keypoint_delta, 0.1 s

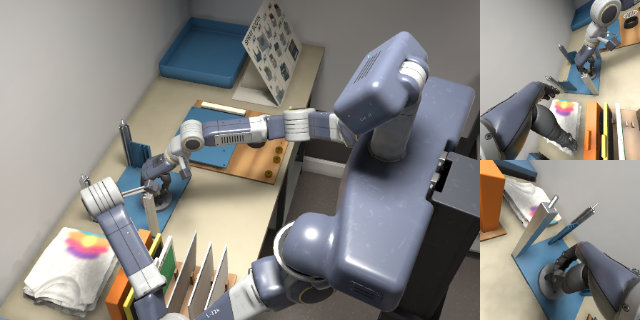R -246 1159 989, -2 100 4, -99 -2 -15, 9, tips 15 34 124, 24 56 125, 6 60 126, -10 43 56, -22 42 51. L -296 973 746, 0 100 0, 37 0 -93, 96, tips 15 12 123, 21 -106 124, 4 -106 125, -13 -107 122, -28 -104 102. Base. Camera 2055, 0 72 69, 100 0 0

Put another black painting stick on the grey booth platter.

R500504500491499499508500502t500514496i499495498m500491496r500499499l500500500 L500500500 B500500500
